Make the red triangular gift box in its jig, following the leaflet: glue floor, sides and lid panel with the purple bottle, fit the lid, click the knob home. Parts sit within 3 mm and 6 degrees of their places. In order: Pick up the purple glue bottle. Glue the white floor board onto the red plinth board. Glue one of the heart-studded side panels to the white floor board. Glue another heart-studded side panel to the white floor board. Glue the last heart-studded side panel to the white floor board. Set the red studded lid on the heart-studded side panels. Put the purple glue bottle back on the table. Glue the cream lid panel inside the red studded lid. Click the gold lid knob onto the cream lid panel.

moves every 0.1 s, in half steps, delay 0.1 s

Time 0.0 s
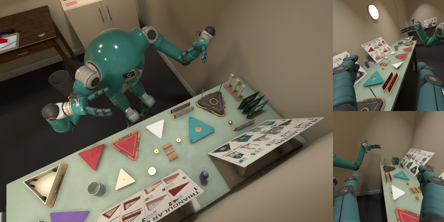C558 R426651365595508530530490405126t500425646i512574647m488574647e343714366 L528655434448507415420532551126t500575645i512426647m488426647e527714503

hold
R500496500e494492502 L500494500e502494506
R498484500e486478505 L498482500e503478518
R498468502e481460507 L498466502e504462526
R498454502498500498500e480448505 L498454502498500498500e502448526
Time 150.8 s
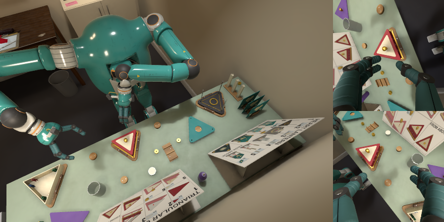C558 R395667318556582489480500402097t500443645i512556647m488557646e306607373 L443676355487590459501541591033t500525645i512476646m488476647e522637396

hold
hold
hold
hold
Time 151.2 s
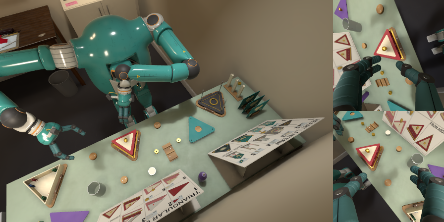C558 R395667318556582489480500402097t500443645i512556647m488557646e306607373 L443676355487591460501541591033t500525645i512476646m488476647e522637396

hold
hold
hold
hold
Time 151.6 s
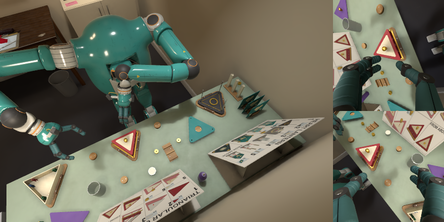C558 R395667318556582489480500402097t500443645i512556647m488557646e306607373 L443676354487591460501541591033t500525645i512476646m488476647e522637396

done
